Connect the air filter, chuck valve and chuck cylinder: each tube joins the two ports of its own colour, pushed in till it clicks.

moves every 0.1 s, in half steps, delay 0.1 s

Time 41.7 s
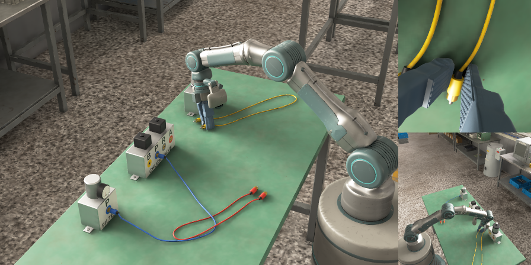C535 R503799679514595471541468414014e561707637

R501500498500500500486
hold
hold
hold
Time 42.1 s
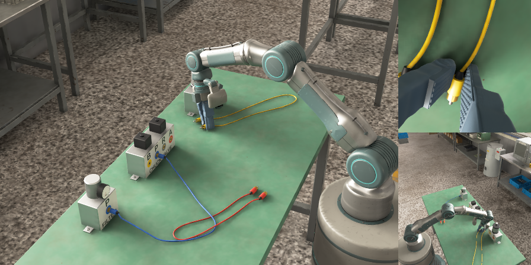C535 R503799679514595471541468414013e561708637

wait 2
R501496498
R501490498502500501500
R501472498504504502500
R503452499505508503500
R509436505515520506500
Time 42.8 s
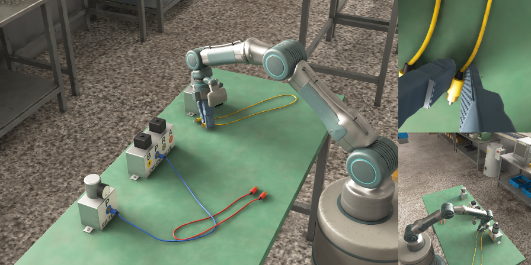C535 R503795679512595473539470413013e563704635

R516432512522530509500
R532440523533542510500
R545458533538550507500
R556476538543554503500
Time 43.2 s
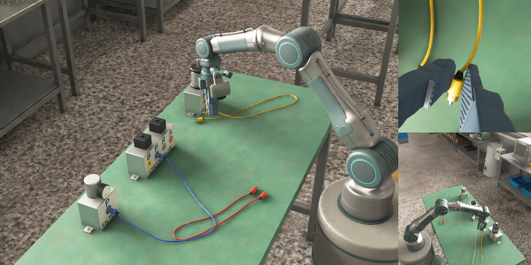C535 R508784683501600490515490402013e573689627

R558488542542552501500
R554498545542552496500
R545508552542552492500
R514522553537548490500
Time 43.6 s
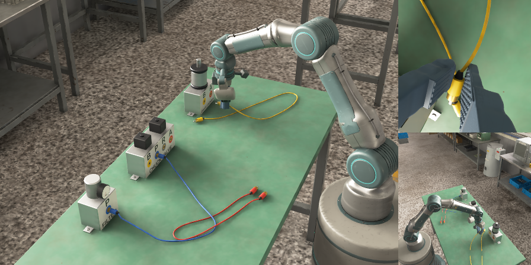C535 R519783693504598518479519404013e580681621

R486532549532540490500
R467536537523528492500
R463530525513516494500
R475516513
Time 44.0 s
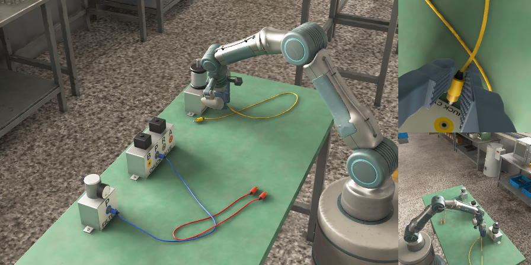C535 R514790701515594532461535415013e571689624

R487506505
R496500500
hold
hold
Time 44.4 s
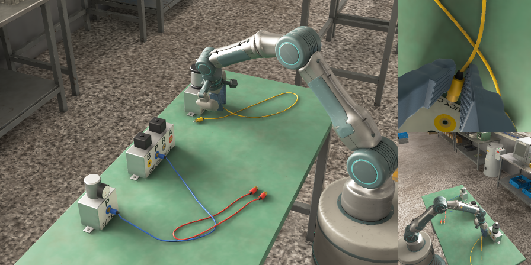C535 R512791702515594532460535415013e569691625

hold
R499496498
R496496500
R488496504
R485496506502500499500
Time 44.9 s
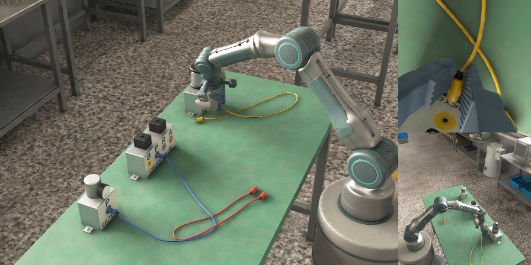C535 R511791702515594532460535415013e568692626

R482496505
R482496505
R487496505
R491496505
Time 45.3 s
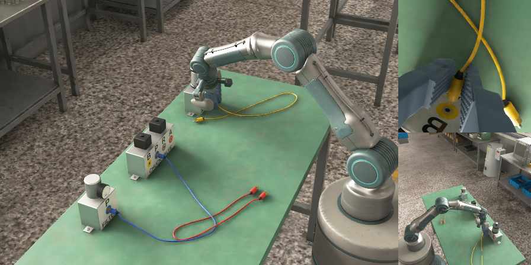C535 R507791703515593532460536415013e566694627

R493496504
R493496504
R492498502
R492498502
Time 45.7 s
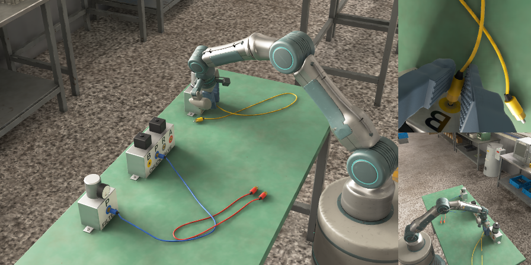C535 R506791704516593532460536415013e565696627

R490498503
R487498505
R485498506
R483498507
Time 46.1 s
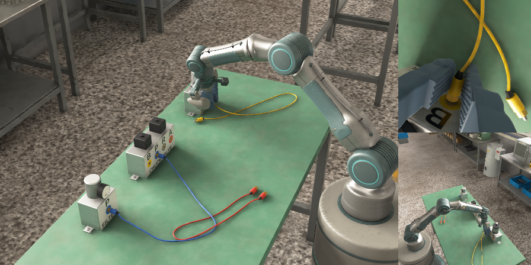C535 R505791705516593532460536416013e564697628

R483498507
R483498507
R487498505
R489498506
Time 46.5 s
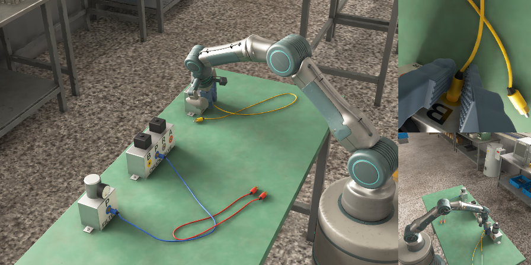C535 R504791705517593532460536416013e563699629

R495498503
R498498501
R502498499
R505498497
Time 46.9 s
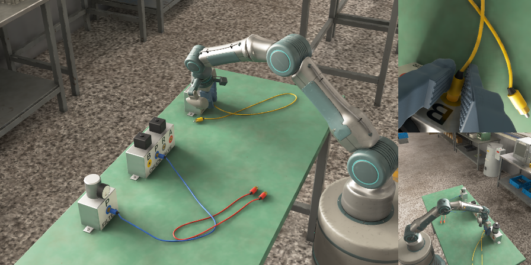C535 R504791705516593532460536416012e563698628

hold
hold
R503496496500500500510
R501496497500500500507
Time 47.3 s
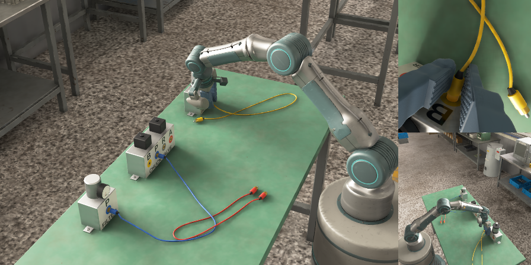C535 R504791705515593533461536415012e564697628

R498498496
R498498496
hold
hold
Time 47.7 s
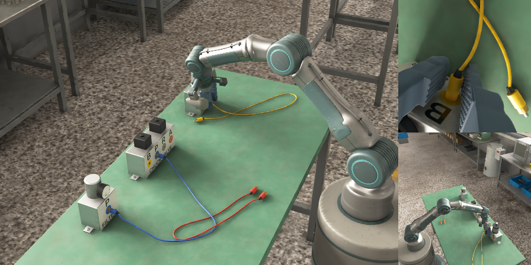C535 R503791705515593533461536415020e563697628

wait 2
R503494496500500500503
R505488493
R512474484501500502500
R523462476502500504500
R544458467505496513500
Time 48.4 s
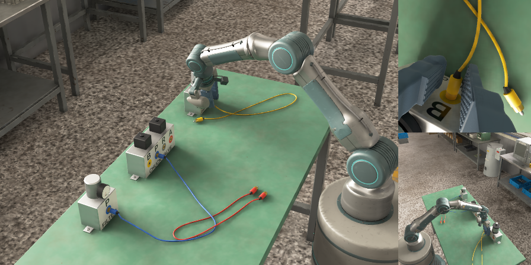C535 R505787703514593533460536416023e566693625

R557462462507490526489
R550468458512486544500
R523476457514482555500
R484490466511480557500
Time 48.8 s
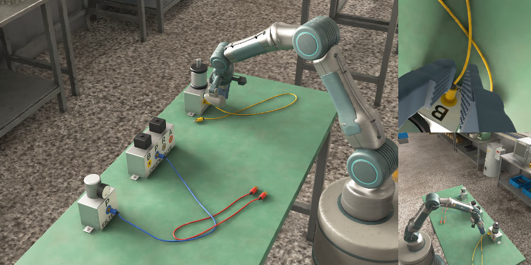C535 R514781695487591540459532415012e585675614

R451500477508480553500
R436506491507486545500
R443504495508492533500
R454502497507496521500
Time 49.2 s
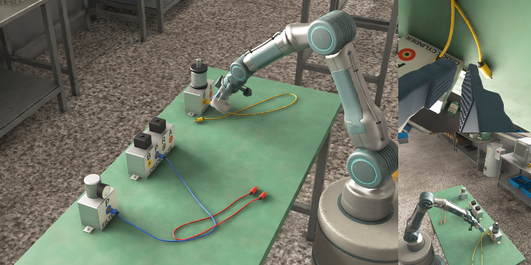C535 R503782692455579542459524412012e588673613

R470500497
R484500497501498504500
hold
hold
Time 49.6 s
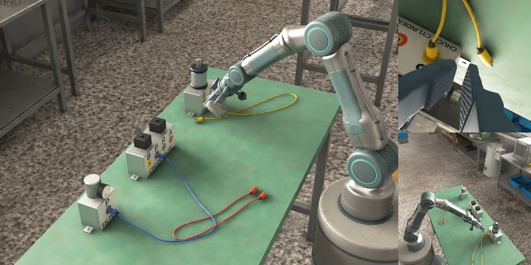C535 R500782692452577543459524412012e587674613

hold
R498502501
R497506503501500502500
R494516506503500501500
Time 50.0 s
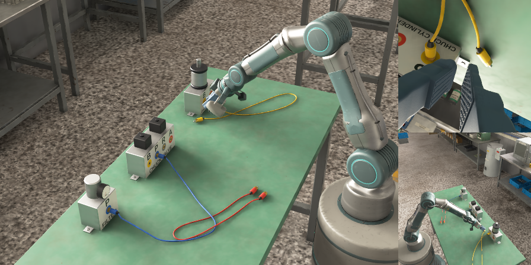C535 R499783692452576543459524412012e586675614

R493522511505500503500
R488532514506498505500
R484538517506498505500
R482534518505498503500
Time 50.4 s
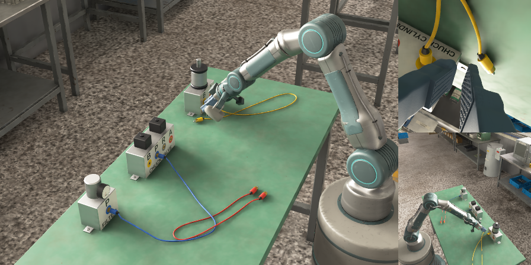C535 R496790695450574545459526412012e582678618

R484528517
R491518511501500502500
R495510505
R502504499
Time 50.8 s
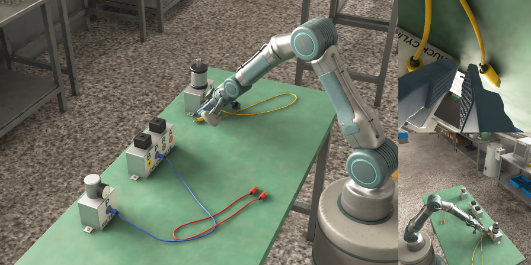C535 R494794698450573546459526413012e579682621

R509504493
R522504483
R533502476
R546504466
